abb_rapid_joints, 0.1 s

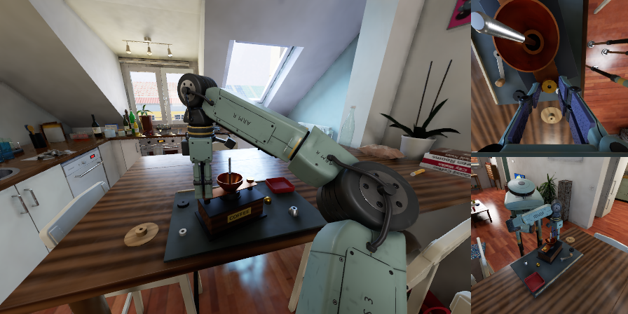R joints 30 124 -62 89 -53 112 144, 602 192 131, 1 2 -100, -93 -36 -2, 32. Torso joints 600. Base. Head 13 19. Camera 247 21 352, 92 21 -32, 22 -97 0
MoveAbsJ [30.0,123.8,-61.8,89.0,-53.4,112.3,144.2], vmax, fine, tool0;
g_MoveTo 32.1;
Set_torso [600.0];
Set_base [0.0,0.0,0.0];
Set_head [12.9,19.0];

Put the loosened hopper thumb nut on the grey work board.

MoveAbsJ [29.0,122.2,-60.7,88.9,-54.6,113.7,138.2], vmax, fine, tool0;
g_MoveTo 13.7;
Set_base [-0.1,0.1,0.0];
